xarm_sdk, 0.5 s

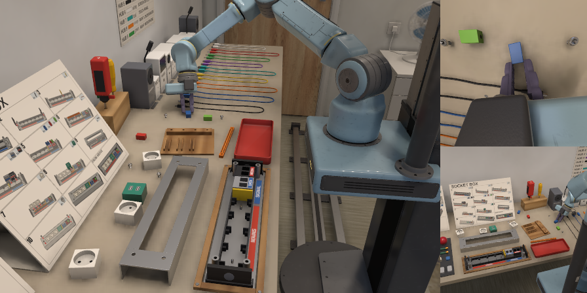R 569 -122 866, -13 48 -87, 96 26 -1, 16. Base. Camera 332 1052 1405, 10 -86 -50, -99 -12 1
arm.set_servo_cartesian([568.9, -122.3, 866.1, -179.6, -29.6, 105.0])
arm.set_gripper_position(190)
base.move(0.0, 0.0, 0.0)

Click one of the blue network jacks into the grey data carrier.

arm.set_servo_cartesian([568.8, -121.8, 872.6, -179.6, -29.6, 104.8])
arm.set_gripper_position(0)
base.move(0.0, -0.2, 0.0)
